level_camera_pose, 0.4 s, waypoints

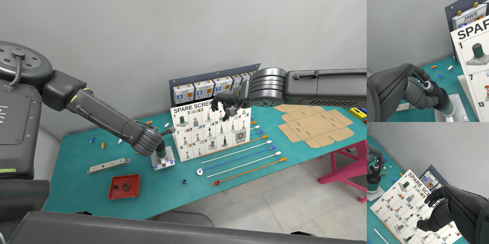R 131 368 324, 0 100 0, -44 0 90, 40, tips 12 13 105, 20 66 105, 5 65 105, -8 34 56, -18 33 50. L -115 505 304, 20 97 14, 59 0 -81, 31, tips 12 -16 104, 20 -60 106, 5 -60 105, -9 -36 47, -18 -35 43. Base. Head 4 52. Camera 699, 0 79 61, 100 0 0
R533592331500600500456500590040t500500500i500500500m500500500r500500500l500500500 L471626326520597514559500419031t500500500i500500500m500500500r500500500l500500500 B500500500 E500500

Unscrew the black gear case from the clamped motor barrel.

L471626326523597508536500407037t500503500i500497500m500497500
